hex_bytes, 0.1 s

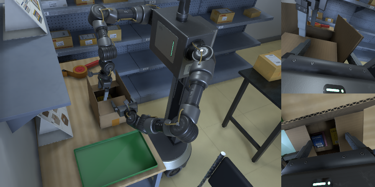R -175 962 1017, -16 99 -6, -40 -1 92, 108. L -52 971 962, -39 17 90, 92 1 40, 110. Base. Camera 1123, 4 68 73, 100 -6 0

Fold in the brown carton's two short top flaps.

7F37F581E80080080001086D8517BC800800800011800800800
